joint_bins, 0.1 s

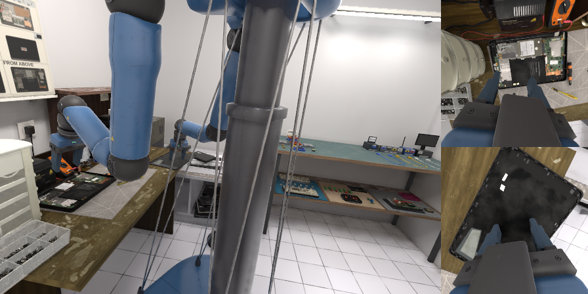R joints 17 9 79 -4 -69 14, 536 -372 18, 29 -16 -94, -50 -87 0, 64. L joints -1 0 114 -3 -97 10, 484 223 146, 29 5 -96, 18 -98 0, 60. Torso joints 610. Base. Camera -365 525 491, 53 -80 -29, -81 -57 10

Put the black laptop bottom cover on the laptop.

129 126 136 128 122 127 172 128 128 129 128 128 128 163 128 128 128 128
